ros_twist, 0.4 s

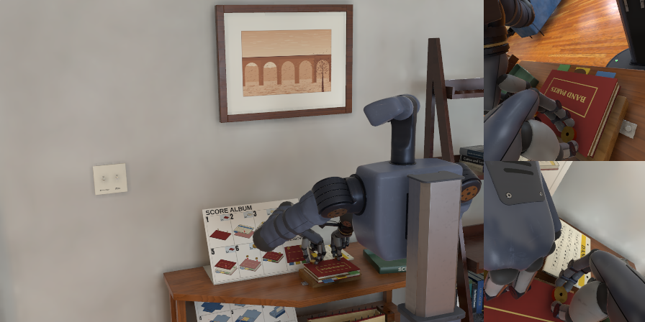R 499 -9 70, 0 0 -100, 98 -19 0, 20, tips 15 28 124, 24 63 126, 7 64 126, -10 41 66, -21 39 60. L 494 101 70, 0 0 -100, 54 84 0, 19, tips 15 -28 125, 24 -61 126, 6 -63 126, -10 -40 66, -22 -39 60. Base. Camera -1315 901 886, 94 -27 -20, -28 -96 -3

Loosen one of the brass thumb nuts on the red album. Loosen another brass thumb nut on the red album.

right_twist: {linear: {x: -0.003, y: -0.001, z: 0.000}, angular: {x: 0.00, y: 0.00, z: 0.42}}
right_gripper: {position: 0.003}
right_thumb: {thumb_x: 0.003, thumb_y: 0.022, thumb_z: -0.007}
right_index: {index_x: -0.001, index_y: -0.006, index_z: -0.003}
right_middle: {middle_x: -0.003, middle_y: -0.005, middle_z: -0.006}
right_ring: {ring_x: 0.000, ring_y: 0.000, ring_z: -0.006}
right_little: {little_x: 0.004, little_y: 0.000, little_z: -0.008}
left_twist: {linear: {x: -0.001, y: -0.001, z: 0.000}, angular: {x: 0.00, y: 0.00, z: 0.42}}
left_gripper: {position: 0.003}
left_thumb: {thumb_x: 0.004, thumb_y: -0.041, thumb_z: -0.010}
left_index: {index_x: -0.002, index_y: 0.012, index_z: -0.005}
left_middle: {middle_x: -0.002, middle_y: 0.007, middle_z: -0.006}
left_ring: {ring_x: 0.000, ring_y: 0.000, ring_z: -0.007}
left_little: {little_x: 0.002, little_y: 0.000, little_z: -0.008}
cmd_vel: {linear: {x: 0.000, y: 0.000}, angular: {z: 0.000}}
